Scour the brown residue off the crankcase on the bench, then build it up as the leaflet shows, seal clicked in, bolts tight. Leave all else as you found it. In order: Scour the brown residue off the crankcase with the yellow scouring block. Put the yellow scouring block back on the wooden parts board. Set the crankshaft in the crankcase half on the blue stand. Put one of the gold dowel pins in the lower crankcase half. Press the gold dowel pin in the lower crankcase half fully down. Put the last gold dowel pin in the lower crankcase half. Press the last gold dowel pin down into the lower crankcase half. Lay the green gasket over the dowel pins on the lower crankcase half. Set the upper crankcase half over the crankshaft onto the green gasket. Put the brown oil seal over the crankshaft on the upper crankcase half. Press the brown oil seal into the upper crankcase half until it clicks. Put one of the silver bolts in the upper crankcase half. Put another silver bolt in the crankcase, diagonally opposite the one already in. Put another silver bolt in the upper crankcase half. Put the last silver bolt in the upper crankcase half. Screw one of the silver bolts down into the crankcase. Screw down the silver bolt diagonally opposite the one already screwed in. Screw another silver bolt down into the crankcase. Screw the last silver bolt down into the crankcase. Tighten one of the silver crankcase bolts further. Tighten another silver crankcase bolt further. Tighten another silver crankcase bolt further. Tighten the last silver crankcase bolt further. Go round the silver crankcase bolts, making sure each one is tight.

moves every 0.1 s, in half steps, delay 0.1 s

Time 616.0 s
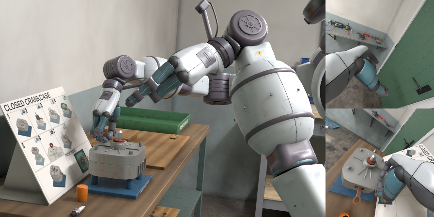C510 R458600656499600500464500407008t524538633i526579636m509554593e553564743 L490537503422561513514496599068t521502653i521382655m509446593e584595474

R500498496499446498500t500505500i501495500
Ri501495500
Ri501494500
R501498502500502500500t500503500i501495500
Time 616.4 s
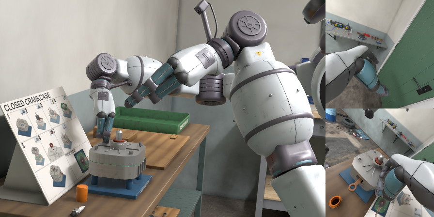C510 R458600655500600500512500401003t524541633i527575636m509554593e546562734 L490537503422561513514496599068t521502653i521382655m509446593e584595474

Ri500499500
R498500501500514500500t500503500i500500499
R499500503500548500500t500504500
R500500504500580500500t500500499i500497498e547502568
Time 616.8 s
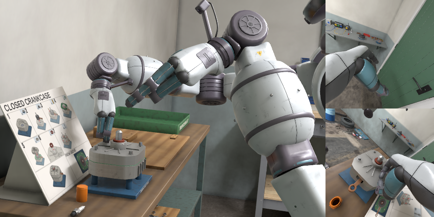C510 R458600655500600500508500400000t524544633i527573636m509554593e547562734 L490537503422561513514496599068t521502653i521382655m509446593e584596474

R503500505500590500500t500506496i501492496m500500497
R502500503498588501500t502510494i503486493m500499496
R501502502498586501500t502512494i503485492e538510543
R501502502498584501500i503485492m500500496e531538524
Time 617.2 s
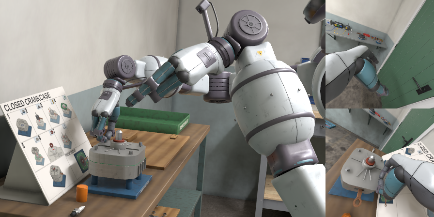C510 R458600656500600501453501412000t524547632i527572635m509554591e555562746 L490537503421561513514496599068t521502653i521382655m509446593e584596474

R504502503498584501500t501512495i502485492m500500496
R504502503499586503500m500500496
R503502501501590502500t501512494m500500496
R503502501501594502500
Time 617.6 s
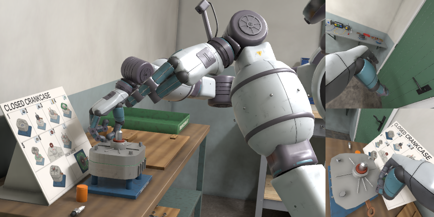C510 R458600656500600500412500453000t525547632i527571636m509553586e559567749 L490537503422561513514496599068t521502653i521382655m509446593e584596474

R501504502500602500500i503485491m500500496
R501504502502610499500
R501502502502584499500m500501497e459506443
R500502500503542501500
